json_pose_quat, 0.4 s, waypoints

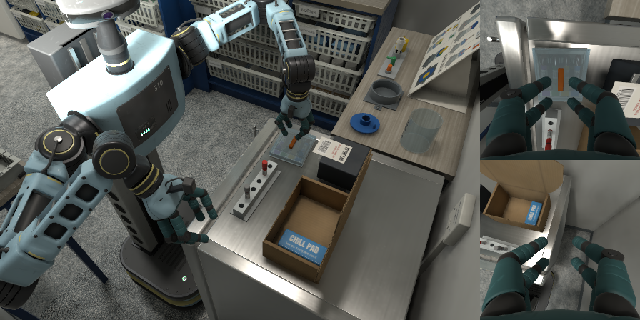R 429 -218 245, 56 15 -82, 26 -97 0, 35, tips 19 -25 131, 19 26 131, -19 26 131, -19 -26 131. L 414 258 84, 0 0 -100, 100 7 0, 24, tips 19 20 131, 19 -20 131, -19 -20 131, -19 20 131. Base. Camera 701 -459 855, -37 53 -76, 85 52 -5
{"right": {"position": [0.429, -0.218, 0.245], "rotation": [0.040, -0.945, -0.124, -0.299], "gripper": 0.035, "thumb": [0.019, -0.025, 0.131], "index": [0.019, 0.026, 0.131], "middle": [-0.019, 0.026, 0.131], "ring": [-0.019, -0.026, 0.131]}, "left": {"position": [0.414, 0.258, 0.084], "rotation": [0.002, 0.681, 0.732, 0.001], "gripper": 0.024, "thumb": [0.019, 0.020, 0.131], "index": [0.019, -0.020, 0.131], "middle": [-0.019, -0.020, 0.131], "ring": [-0.019, 0.020, 0.131]}, "base": [0.000, 0.000, 0.000]}

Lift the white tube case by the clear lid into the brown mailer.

{"right": {"gripper": 0.036, "thumb": [0.019, -0.026, 0.131]}, "left": {"position": [0.414, 0.258, 0.038], "rotation": [0.000, 0.681, 0.732, 0.000]}}
